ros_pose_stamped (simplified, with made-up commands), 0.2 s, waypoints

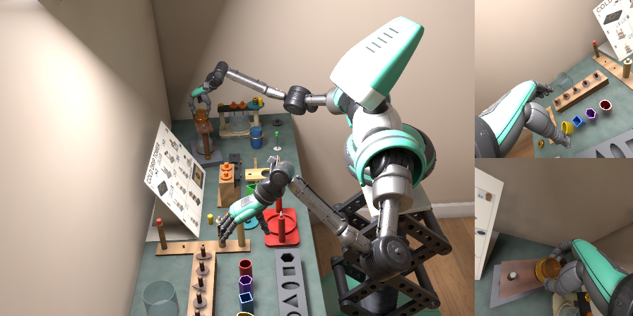R 657 -516 221, 1 0 -100, 91 -41 0, 41, tips 15 19 124, 23 75 125, 6 75 125, -10 43 56, -22 42 51. L 471 371 309, 0 0 -100, -100 0 0, 96, tips 15 12 123, 21 -106 124, 4 -106 125, -12 -107 122, -28 -104 102. Base. Camera 420 1413 1226, 4 -84 -54, -100 0 -8
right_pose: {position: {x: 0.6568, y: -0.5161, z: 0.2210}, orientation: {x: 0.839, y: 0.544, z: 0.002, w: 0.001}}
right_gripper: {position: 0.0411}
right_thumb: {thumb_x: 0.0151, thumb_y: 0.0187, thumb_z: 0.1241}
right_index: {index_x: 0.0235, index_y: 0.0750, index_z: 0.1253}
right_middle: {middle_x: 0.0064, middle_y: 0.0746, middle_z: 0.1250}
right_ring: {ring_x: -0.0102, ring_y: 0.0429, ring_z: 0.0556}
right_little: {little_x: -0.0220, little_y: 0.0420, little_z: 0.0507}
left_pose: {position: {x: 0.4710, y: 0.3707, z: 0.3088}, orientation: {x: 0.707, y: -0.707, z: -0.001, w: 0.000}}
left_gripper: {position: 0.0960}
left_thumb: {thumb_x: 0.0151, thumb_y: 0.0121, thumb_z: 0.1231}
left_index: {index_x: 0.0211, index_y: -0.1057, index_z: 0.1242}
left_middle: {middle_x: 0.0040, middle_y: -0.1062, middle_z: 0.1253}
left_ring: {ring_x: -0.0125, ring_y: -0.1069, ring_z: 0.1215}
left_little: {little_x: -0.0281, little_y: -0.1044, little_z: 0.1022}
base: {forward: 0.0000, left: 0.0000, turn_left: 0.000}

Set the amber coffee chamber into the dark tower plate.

right_pose: {position: {x: 0.6571, y: -0.5161, z: 0.2097}, orientation: {x: 0.839, y: 0.544, z: 0.003, w: 0.001}}
right_gripper: {position: 0.0261}
right_thumb: {thumb_x: 0.0166, thumb_y: 0.0358, thumb_z: 0.1210}
right_index: {index_x: 0.0225, index_y: 0.0658, index_z: 0.1235}
right_middle: {middle_x: 0.0062, middle_y: 0.0661, middle_z: 0.1230}
right_ring: {ring_x: -0.0103, ring_y: 0.0432, ring_z: 0.0552}
right_little: {little_x: -0.0215, little_y: 0.0416, little_z: 0.0511}
left_pose: {position: {x: 0.4707, y: 0.3707, z: 0.3090}, orientation: {x: 0.707, y: -0.707, z: 0.000, w: 0.000}}
